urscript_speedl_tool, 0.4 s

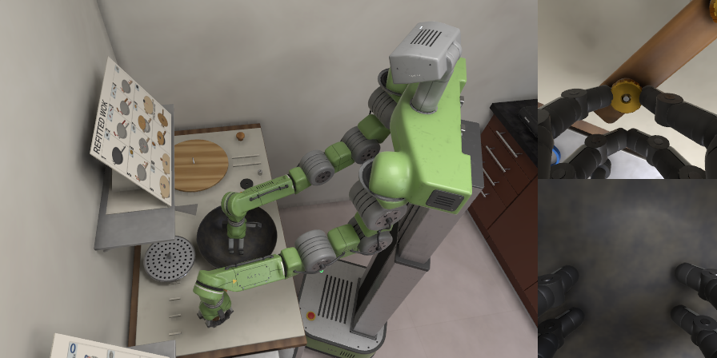R -89 1297 731, 0 100 -1, -4 -1 -100, 71, tips 19 -43 147, 18 43 147, -18 43 147, -18 -43 147. L -135 1226 417, 0 100 1, 83 0 56, 17, tips 19 15 146, 18 -18 146, -18 -5 145, -18 5 145. Base. Camera 1327, 2 78 63, 100 -2 0

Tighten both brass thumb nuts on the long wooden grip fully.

speedl(in_tool([0.000, 0.000, 0.000, 0.00, 0.00, 0.00]), a=5) # right
rq_move(110) # right
set_thumb([0.000, 0.000, 0.000]) # right
set_index([0.000, 0.000, -0.003]) # right
set_middle([0.000, 0.000, 0.000]) # right
set_ring([0.000, 0.000, 0.000]) # right
speedl(in_tool([-0.001, -0.007, 0.000, 0.00, 0.00, 0.38]), a=5) # left
rq_move(252) # left
set_thumb([0.000, 0.000, 0.000]) # left
set_index([0.000, 0.000, 0.000]) # left
set_middle([0.000, 0.000, 0.000]) # left
set_ring([0.000, 0.000, 0.000]) # left
set_base([0.000, 0.000, 0.000])
